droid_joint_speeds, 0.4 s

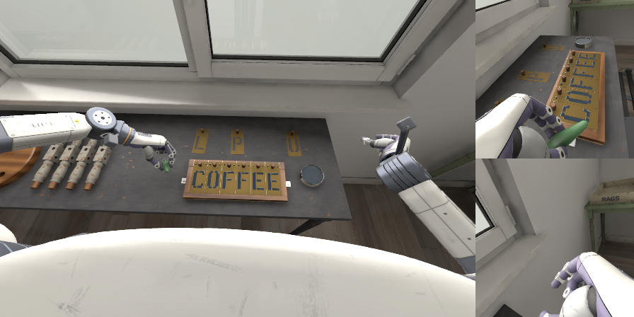R joints -14 55 -4 128 -3 -70 133, 498 -400 957, 74 20 -64, 26 -96 0, 21, tips 15 22 124, 15 72 125, 6 43 74, -10 40 66, -22 39 60. L joints 87 71 -123 101 -45 41 134, 400 274 871, -41 -24 -88, -61 79 7, 14, tips 15 -31 124, 24 -60 126, 5 -61 125, -10 -43 56, -22 -42 51. Torso joints 745. Base. Head 4 60. Camera 117 5 1439, 50 4 -87, 7 -100 0

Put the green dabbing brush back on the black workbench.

[0.00, 0.00, 0.00, 0.00, 0.00, 0.00, 0.00, 0.78, 0.000, 0.000, 0.000, 0.000, 0.000, 0.000, 0.000, 0.000, 0.000, 0.000, 0.000, 0.000, 0.000, 0.000, 0.000, 0.03, -0.02, 0.03, 0.04, -0.30, 0.07, -0.40, 1.00, 0.000, 0.000, 0.000, 0.000, 0.000, 0.000, 0.000, 0.000, 0.000, 0.000, 0.000, 0.000, 0.000, 0.000, 0.000, 0.000, 0.000, 0.000, 0.000, 0.00, 0.00]
